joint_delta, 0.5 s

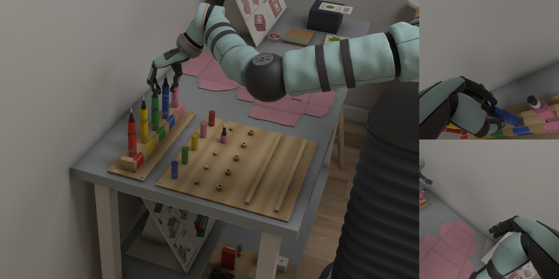R joints 116 76 -70 124 -123 106 -139, 419 -158 423, 0 0 -100, 100 0 0, 81, tips 13 -10 103, 18 89 104, 3 90 105. L joints 66 38 -53 74 64 -104 114, 636 223 115, 0 0 -100, -79 -61 0, 21, tips 13 -23 104, 21 -57 105, 5 -56 105. Torso joints 273. Base. Camera -19 1213 765, 39 -73 -56, -87 -50 5

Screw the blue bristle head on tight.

L499501500500499504496491t500497500i499505500m500504500 B500500500
